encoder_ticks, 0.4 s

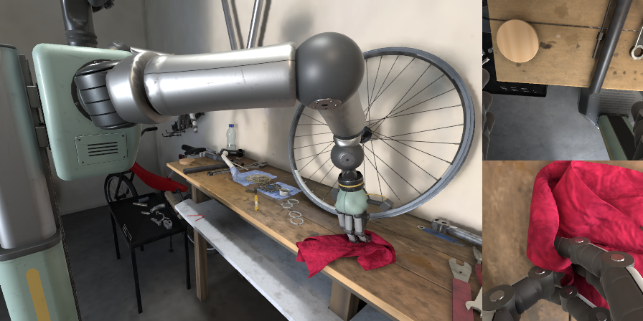R joints 104 57 -123 90 -63 -6 -61, 588 -450 26, 21 -15 -97, -98 -7 -20, 0, tips 0 -5 142, 23 -4 143, 0 13 149, -23 -16 138. L joints 141 53 -144 92 -79 27 -152, 521 449 214, 0 0 -100, 0 -100 0, 126, tips 0 76 145, 23 -74 147, 0 -74 147, -23 -74 147. Torso joints 729. Camera -23 -734 404, 57 77 -27, 80 -59 1
3230,2695,645,3072,1335,1975,1360,0,0,-5,142,23,-4,143,0,13,149,-23,-16,138,3649,2649,408,3100,1154,2358,323,126,0,76,145,23,-74,147,0,-74,147,-23,-74,147,729

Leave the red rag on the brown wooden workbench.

3316,2786,632,3091,1271,1977,1195,0,0,20,126,23,-12,138,0,-15,137,-23,-16,138,3650,2650,407,3100,1153,2357,322,126,0,76,145,23,-74,147,0,-74,147,-23,-74,147,729
